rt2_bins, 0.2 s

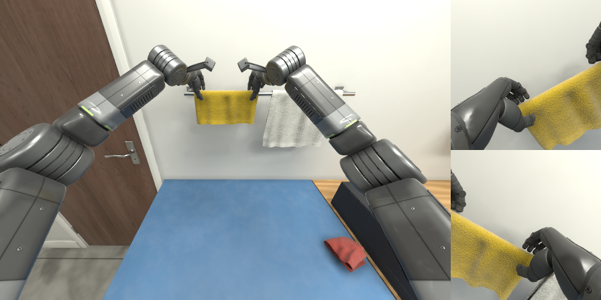R 718 -104 688, 56 17 -81, 82 0 57, 37, tips 15 21 124, 21 73 125, 4 74 125, -13 74 122, -28 76 109. L 717 94 690, 56 -18 -81, -82 0 -57, 36, tips 15 -22 124, 21 -73 125, 4 -74 125, -13 -73 122, -27 -76 109. Base. Head 0 30. Camera 91 0 798, 86 0 -51, 0 -100 0

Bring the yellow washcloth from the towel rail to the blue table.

0 128 128 128 128 128 128 156 128 128 128 128 128 128 128 128 128 128 128 128 128 128 128 129 128 128 128 128 128 161 128 131 128 128 127 128 128 128 128 128 128 128 128 128 128 128 128 128 128 128
